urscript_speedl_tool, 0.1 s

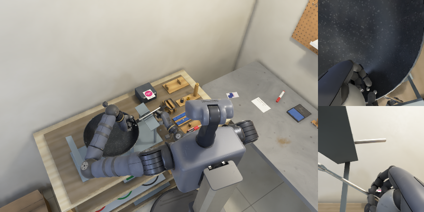R -15 1383 1015, -83 34 45, 1 -78 62, 0, tips 18 40 106, 19 53 108, 7 45 63, -11 43 56, -22 42 51. L -133 1295 903, 69 51 51, 31 -85 43, 5, tips 17 -33 106, 18 -61 108, 6 -44 74, -10 -41 65, -22 -39 60. Base. Camera 1478, 1 78 62, 100 -2 0

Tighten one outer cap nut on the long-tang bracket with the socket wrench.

speedl(in_tool([0.023, -0.004, -0.002, 0.00, 0.00, 0.00]), a=5) # right
rq_move(255) # right
set_thumb([0.000, 0.000, 0.000]) # right
set_index([0.000, 0.000, 0.000]) # right
set_middle([0.000, 0.000, 0.000]) # right
set_ring([0.000, 0.000, 0.000]) # right
set_little([0.000, 0.000, 0.000]) # right
speedl(in_tool([0.000, 0.009, 0.011, -0.05, -0.05, -1.18]), a=5) # left
rq_move(244) # left
set_thumb([0.000, 0.000, 0.000]) # left
set_index([0.000, 0.000, 0.000]) # left
set_middle([0.000, 0.000, 0.000]) # left
set_ring([0.000, 0.000, 0.000]) # left
set_little([0.000, 0.000, 0.000]) # left
set_base([0.000, 0.000, 0.00])
